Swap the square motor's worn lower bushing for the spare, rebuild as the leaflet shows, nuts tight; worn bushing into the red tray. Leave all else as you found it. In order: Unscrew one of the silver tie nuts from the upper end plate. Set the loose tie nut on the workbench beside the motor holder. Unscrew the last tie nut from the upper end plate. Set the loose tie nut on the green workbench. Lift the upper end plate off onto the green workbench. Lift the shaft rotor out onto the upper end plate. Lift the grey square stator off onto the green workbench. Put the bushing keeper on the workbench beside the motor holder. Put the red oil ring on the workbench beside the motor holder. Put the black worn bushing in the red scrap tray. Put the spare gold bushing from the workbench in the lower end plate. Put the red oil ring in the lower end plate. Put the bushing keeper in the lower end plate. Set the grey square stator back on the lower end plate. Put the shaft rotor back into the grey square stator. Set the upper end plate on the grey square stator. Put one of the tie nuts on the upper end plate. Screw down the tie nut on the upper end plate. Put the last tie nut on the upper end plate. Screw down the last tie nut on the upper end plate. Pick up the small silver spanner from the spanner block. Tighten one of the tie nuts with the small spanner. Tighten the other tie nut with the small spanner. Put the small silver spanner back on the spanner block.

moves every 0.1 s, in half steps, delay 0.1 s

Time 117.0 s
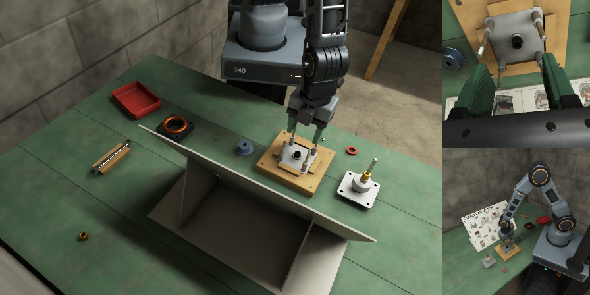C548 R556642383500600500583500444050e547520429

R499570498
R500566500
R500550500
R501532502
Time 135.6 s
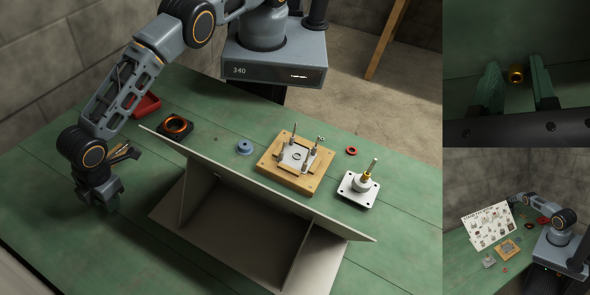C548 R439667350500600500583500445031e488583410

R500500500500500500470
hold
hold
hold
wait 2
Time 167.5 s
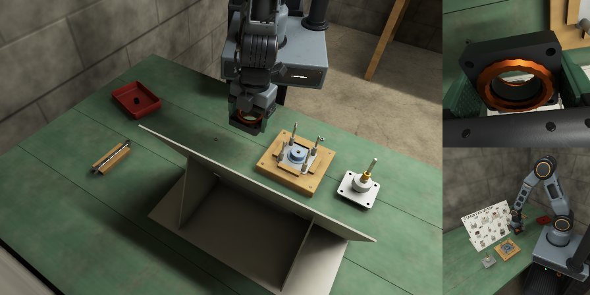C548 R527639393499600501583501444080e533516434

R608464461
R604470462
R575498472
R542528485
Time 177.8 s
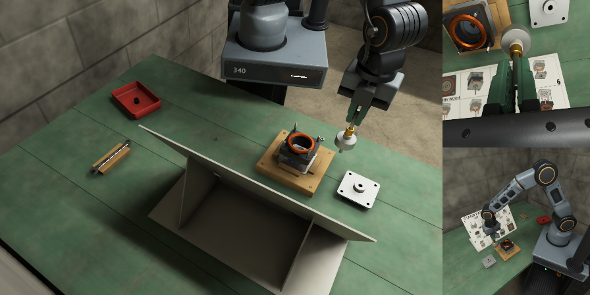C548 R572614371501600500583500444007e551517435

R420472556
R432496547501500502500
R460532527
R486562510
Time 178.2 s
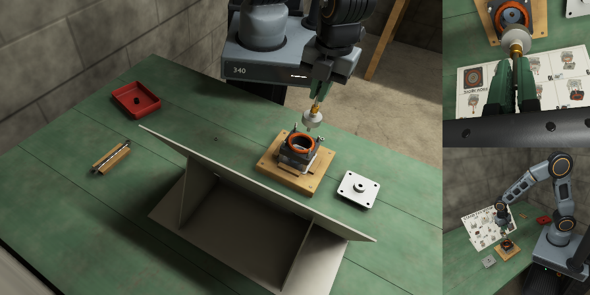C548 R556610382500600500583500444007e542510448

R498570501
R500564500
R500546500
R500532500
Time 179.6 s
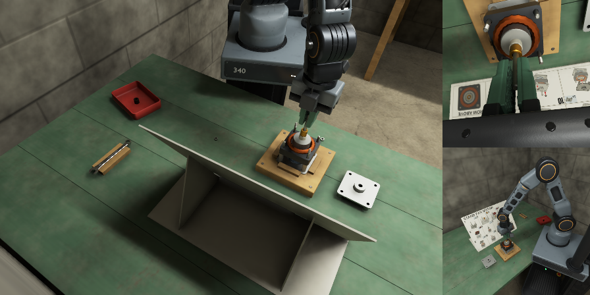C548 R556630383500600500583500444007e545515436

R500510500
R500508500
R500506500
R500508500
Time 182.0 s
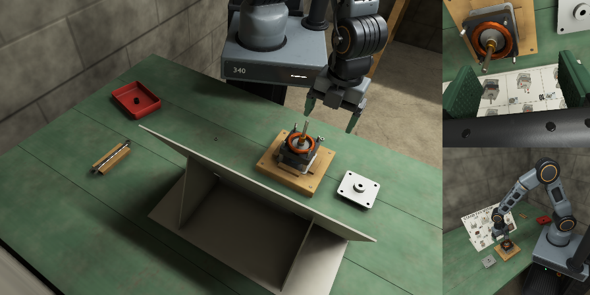C548 R568625377499600500583500444091e548515436

R599554459
R597558460
R578566467
R554570477
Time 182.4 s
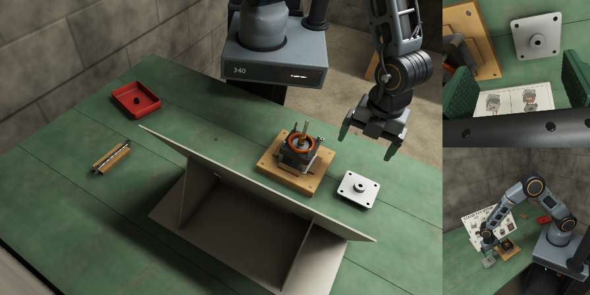C548 R589638368499600501583501444094e561527424

R528562488
R511548495
R502526499
R500508500
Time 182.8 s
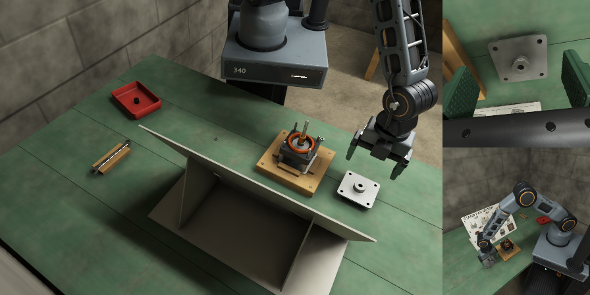C548 R595650366499600500583501444094e567537417

hold
hold
R487508483
R476518465
R469526454
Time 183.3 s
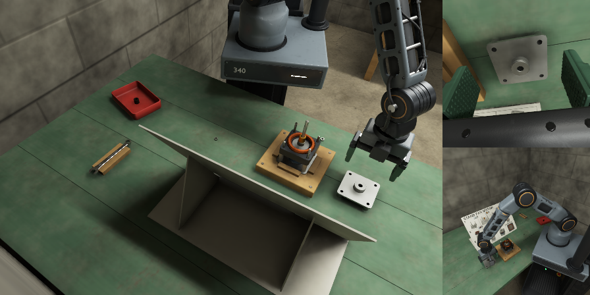C548 R594650365500600500583500444094e567539416

R467528455
R470530458
R474534465
R486538479
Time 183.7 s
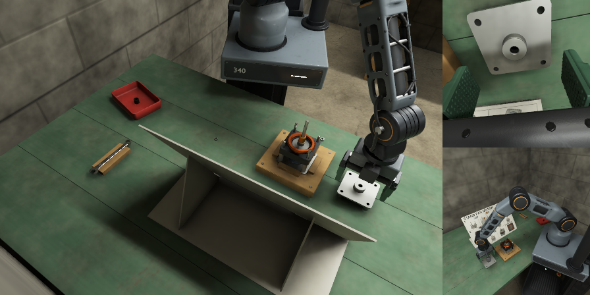C548 R587657355500600501583500444094e564546409

R496540493498502501500
R499532498
R500524500
hold
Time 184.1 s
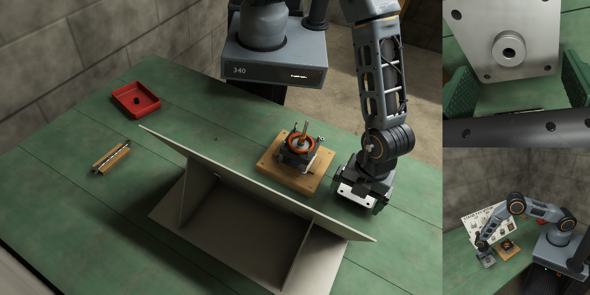C548 R585665352500600500582500443094e564552405

R500502500
hold
R500500500500500500477
hold
hold
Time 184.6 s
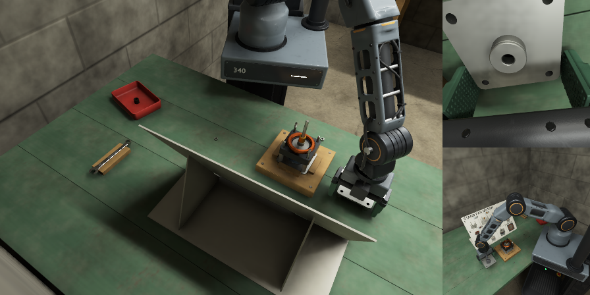C548 R585666352500600500582500443094e565553405

hold
hold
hold
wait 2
R498470501
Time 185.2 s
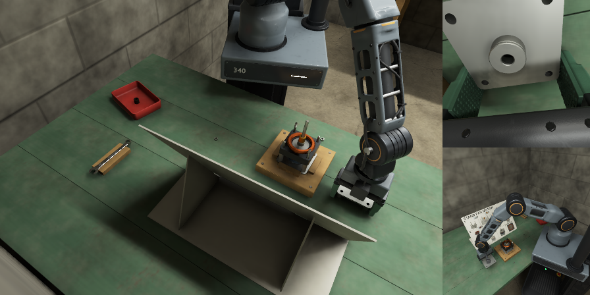C548 R585666352500600500582500443084e565553405

R498436501
R493406506
R485392512
R460396527
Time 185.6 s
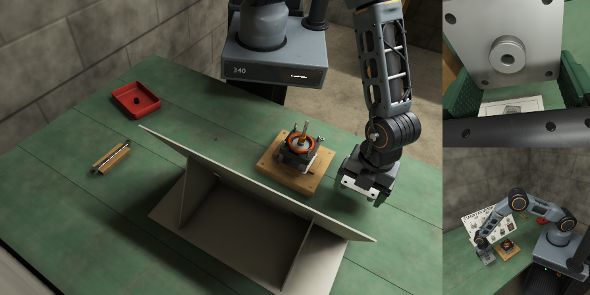C548 R585654353500600499583500443084e563545409

R436410542
R423422551
R417428555
R415432555502498499500
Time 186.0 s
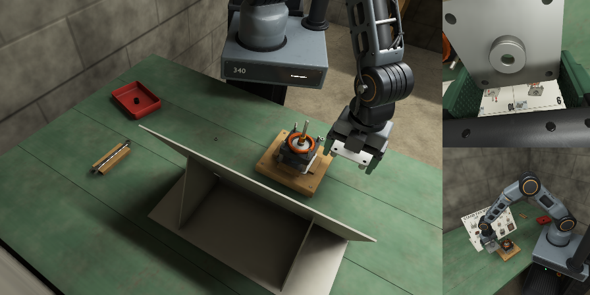C548 R573634361500600499583499444084e554527421

R415436555
R426456550
R440484541
R465526524
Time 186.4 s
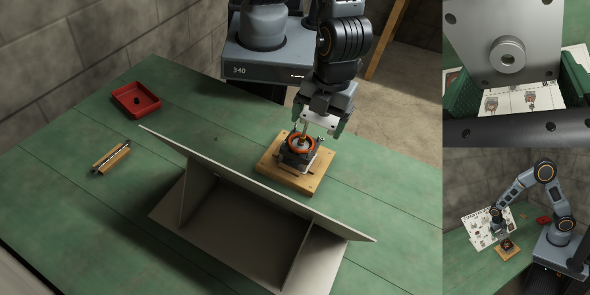C548 R555621372501600499583499444084e544515435

R487560507
R498560501
R500540500
R500518500
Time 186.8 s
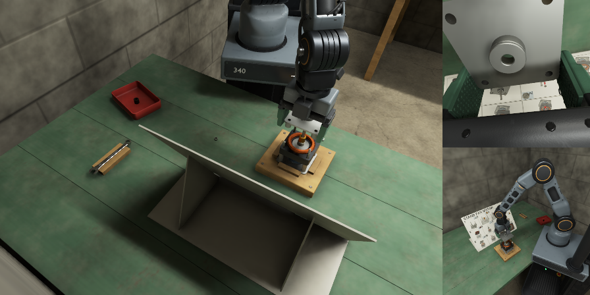C548 R551630375500600500583500444084e543517432

hold
hold
hold
hold
R500504500
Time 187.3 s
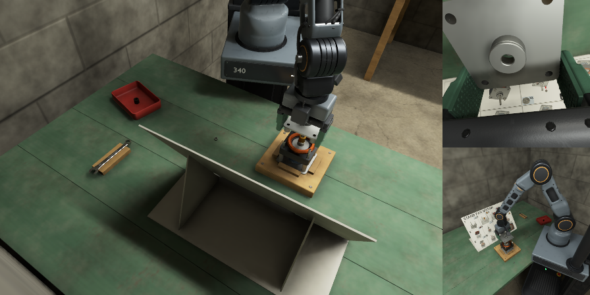C548 R551632375500600500583500444084e543518430

R500508500
R500510500
R500510500
R500510500
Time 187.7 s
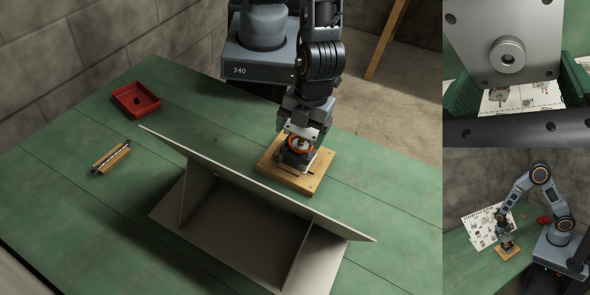C548 R551634375500600500583500444084e543519429

R500510500
R500510500
R500510500
R500510500
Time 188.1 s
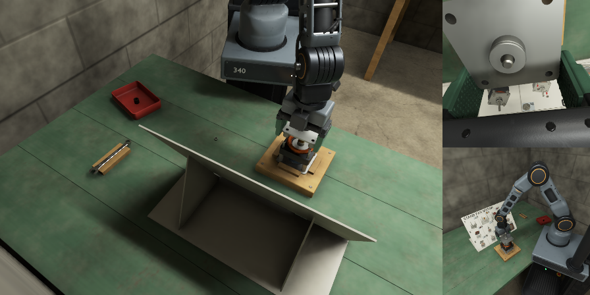C548 R551637375500600500583500444084e543520427

R500510500
R500510500
R500510500
R500510500
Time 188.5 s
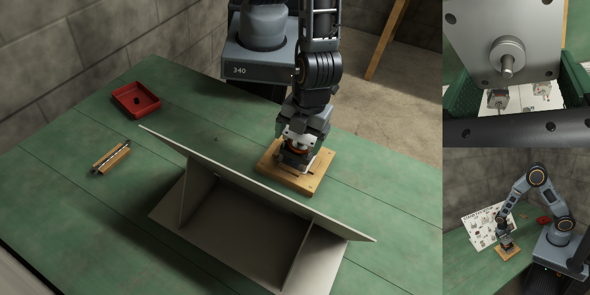C548 R551639375500600500583500444084e544521426

R499510502
R499510502
R500510500
R500510500
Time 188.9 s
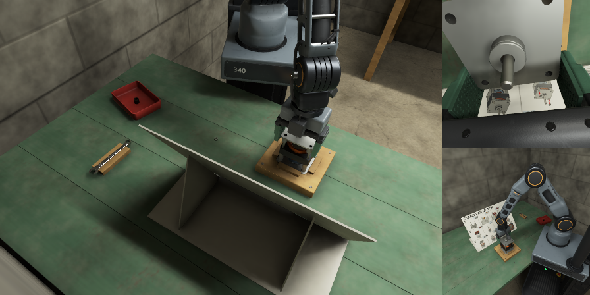C548 R551642376500600500583500444084e544522424

R500510500
R500510500
R500510500
R500510500
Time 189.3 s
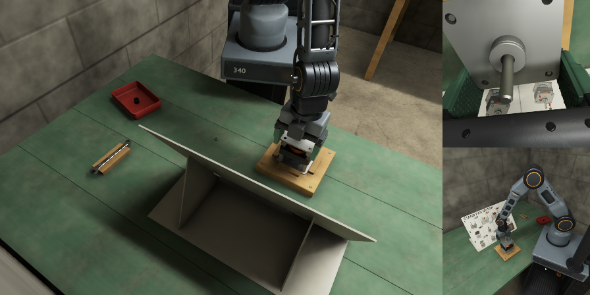C548 R551644375500600500583500444084e544524423

R500510500
R500510500
R500510500
hold
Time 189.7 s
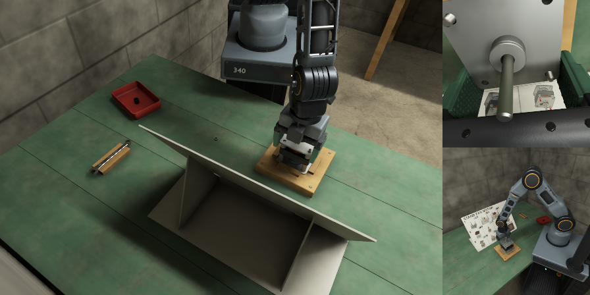C548 R551646375500600500583500444084e544525421

hold
hold
R500500500500500500511
hold
hold
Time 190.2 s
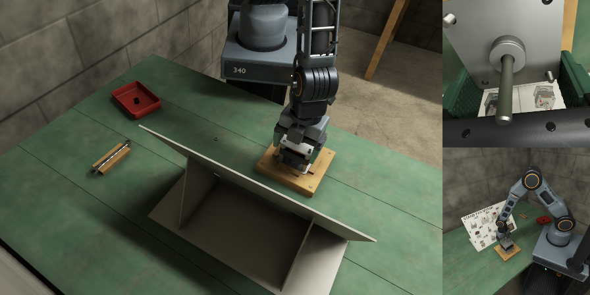C548 R551647375500600500583500444085e545525421

hold
R500496500500500500460
R500474500500500500460
R501446502500500500460
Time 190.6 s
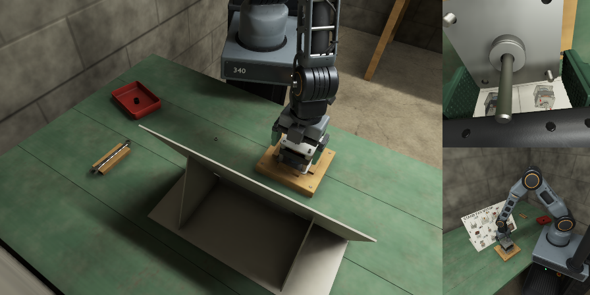C548 R551646375500600500583500444094e545525421

R499422502500500500460
R503410503500500500460
R520422520500500500460
R538446542500500500465
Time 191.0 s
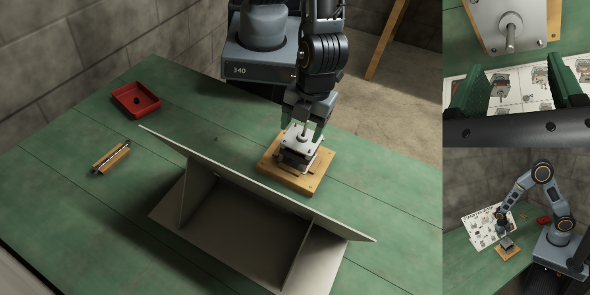C548 R552629376500600499583500444061e543517432

R558488561
R571526574
R577546581
R577552581
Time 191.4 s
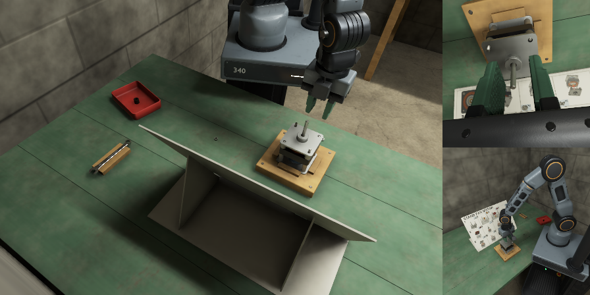C548 R565628390500600499583500444030e546513441

R569564575
R558580563501498498500
R541590545
R524592527
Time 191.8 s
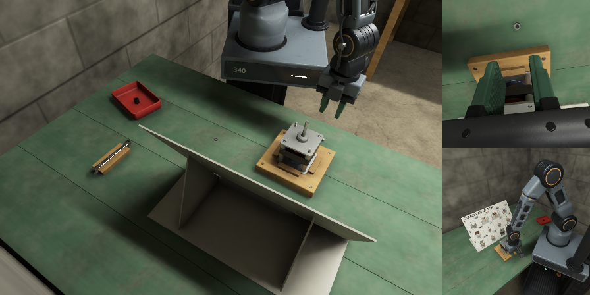C548 R579643405500600500583500445030e557516439

R511574512
R503554503
R500528500
hold
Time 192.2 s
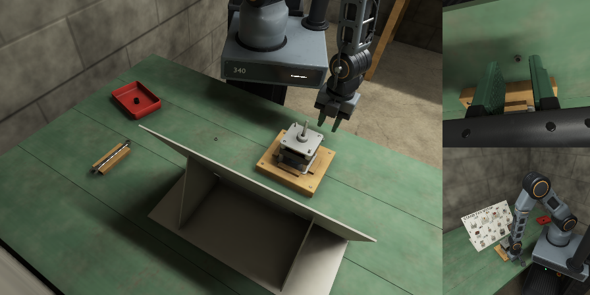C548 R581658408500600500583500445030e567526429

hold
hold
R493522489500502500494
R487544481
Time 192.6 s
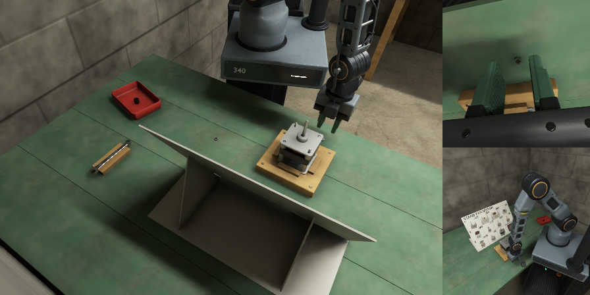C548 R581658407500600500583500445030e567527428

R490546484
R495534495
R498522499
R500514500
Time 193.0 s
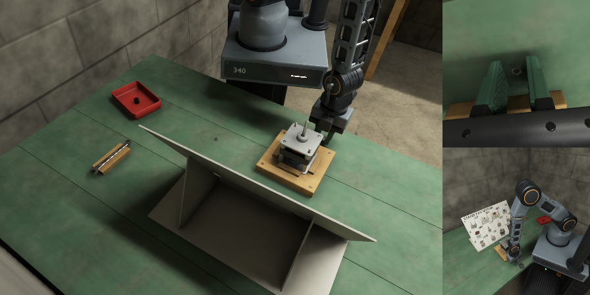C548 R579667405500600500583500444024e569534421

hold
R500500500
R500500500500500500476
hold
hold
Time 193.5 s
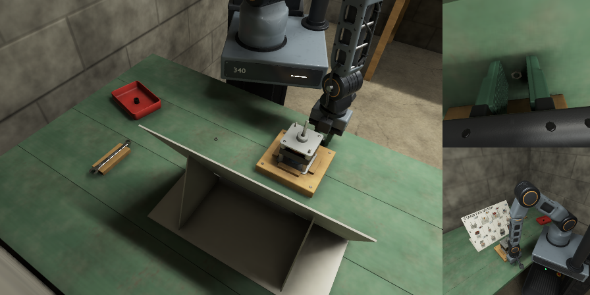C548 R579668405500600500583500444024e570535420

hold
hold
hold
hold
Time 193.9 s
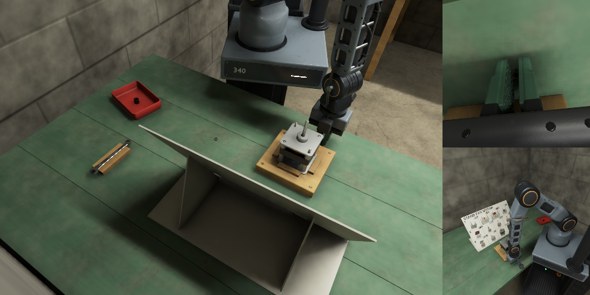C548 R579668405500600500583500444010e570535420

hold
R500472500
R500438500
R498410501500498500500
R498398499500494500500
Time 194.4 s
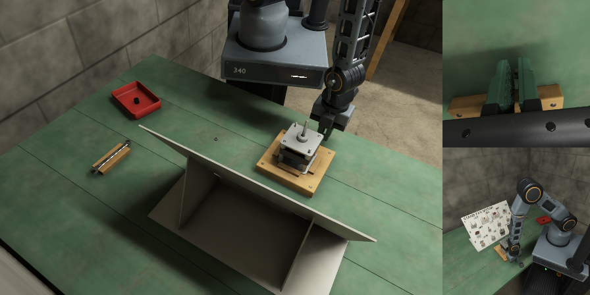C548 R579662405500600500583500444009e567530424

R496410499501484502500
R491430498502468501500
R486456495502444501500
R482476494500422500500
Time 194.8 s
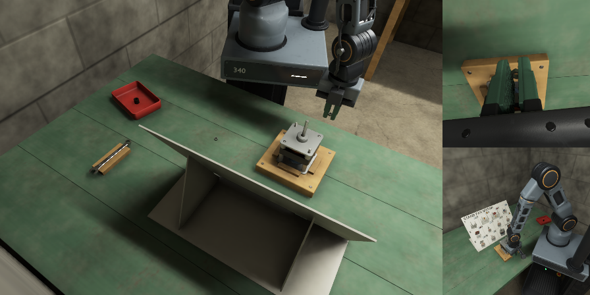C548 R578642405500600500590500456009e558517437

R480492495500410500500
R480498493501406502500
R480500493499404502500
R478500493498404501500
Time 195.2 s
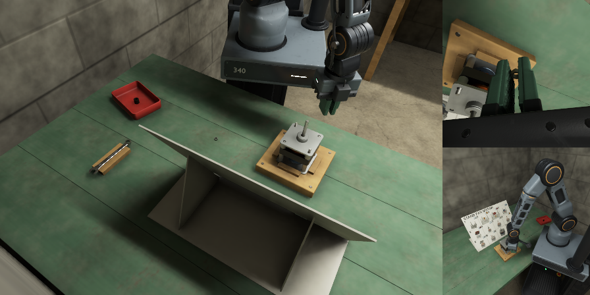C548 R574639403500600501598500520009e554515439

R478500493500404500500
R478500493500404500500
R480500493500404500500
R478500493499404502500
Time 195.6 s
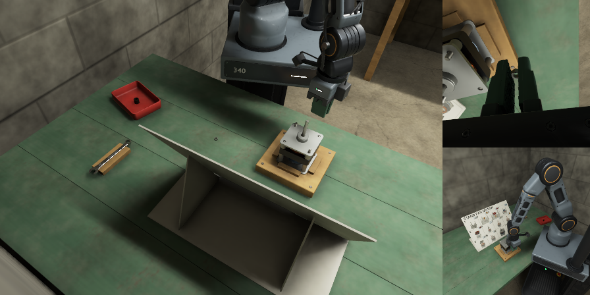C548 R569639402500600500560500580009e552515439

R478500493499404502500
R478500493500402500500
R480500493500404500500
R480500493501406502500
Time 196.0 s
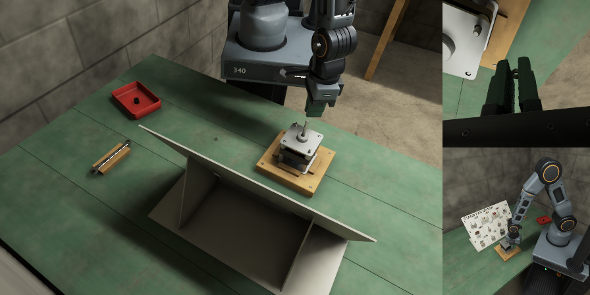C548 R564639400500600500490500600009e550515438

R478500495499404502500
R478500495500404500500
R480500495500410500500
R482500494500420500500
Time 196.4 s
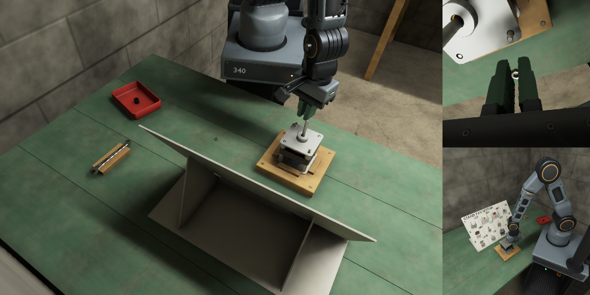C548 R559639399500600500427500568009e548515437

R486500495501440502500
R491500496498458501500
R496500499498478501500
R498500501500494500500
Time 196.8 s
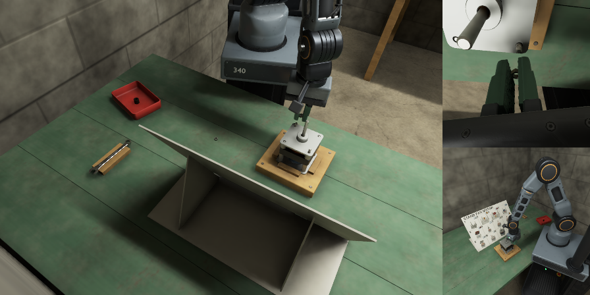C548 R556639398500600500404500526009e546515437

hold
hold
hold
R497500497
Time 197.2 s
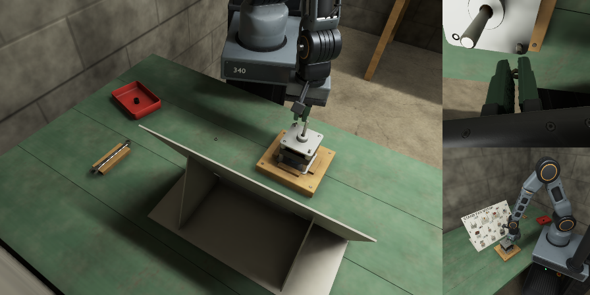C548 R556639398500600500403500524009e546515437

R496500493
R494500491
R494500491
R494500491
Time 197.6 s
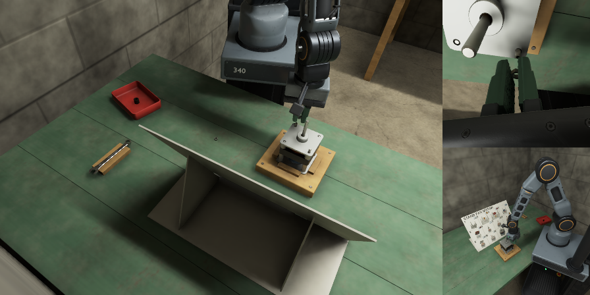C548 R555640397500600500403500524009e546515436

R496500491
R496500491
R494500491
R494502491
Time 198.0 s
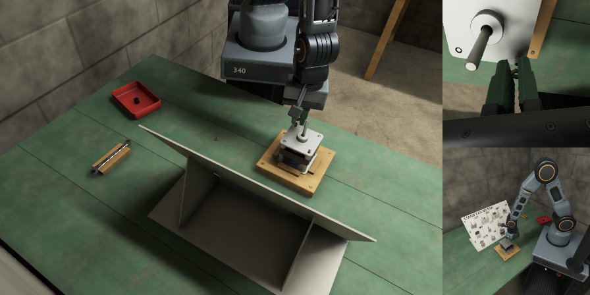C548 R554640395500600500403500524009e545516435

R496502493
R497506497
R498508499
R500510500
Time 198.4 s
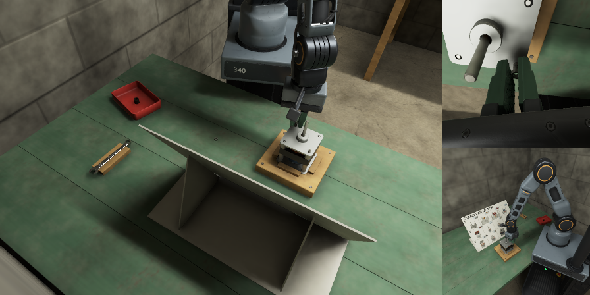C548 R553641394500600500403500524009e545516434

R502510499
R500512500
R500510500
R500506500
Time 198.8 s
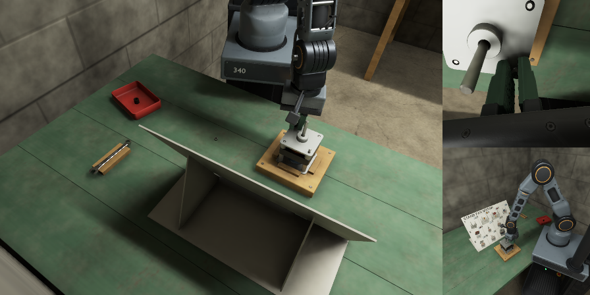C548 R553643394500600500403500524009e545517432

hold
hold
R500502500500548500500
R499502502500596500500
R499502502500612500500
